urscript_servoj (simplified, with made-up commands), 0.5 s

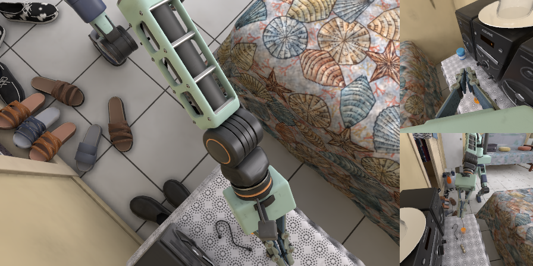R joints 26 74 19 41 138 -15 25, 893 -300 248, 76 -27 -59, -33 -94 0, 3. Torso joints 225. Camera 692 -311 865, -11 13 -99, 74 67 0
servoj([0.4474, 1.2847, 0.3332, 0.7128, 2.4156, -0.2691, 0.4396])
rq_move(250)
set_torso([0.225])

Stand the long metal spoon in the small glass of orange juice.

servoj([0.4474, 1.3216, 0.3301, 0.6937, 2.4075, -0.2532, 0.4433])
rq_move(255)
